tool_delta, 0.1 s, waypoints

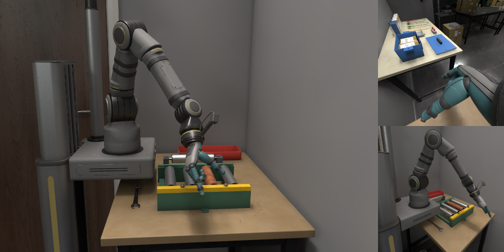R 63 308 748, 65 73 -22, -60 31 -74, 60, tips 13 -10 103, 13 87 104, 5 37 63. Base. Camera 465, 0 21 98, 100 -1 0

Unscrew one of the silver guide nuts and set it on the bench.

R466442517479489484501t500500500i501502500m500500500 B501500500
